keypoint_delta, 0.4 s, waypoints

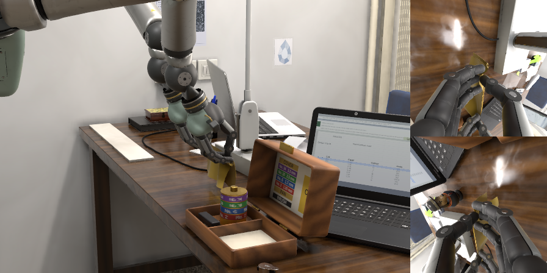R 46 418 1477, 44 88 18, -82 47 -32, 0, tips 0 -9 143, 23 -3 144, 0 8 147, -23 -4 144. L -6 418 1608, 44 88 17, 82 -47 32, 0, tips 0 11 144, 23 2 144, 0 -5 147, -23 2 145. Base. Camera 529, 0 24 97, 100 0 0

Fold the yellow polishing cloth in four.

R500500500500500499500500499t500505498i500500500m500493497r500499500 L500500500503498501496502498t500491496i500499500m500508497r500502499 B500500500
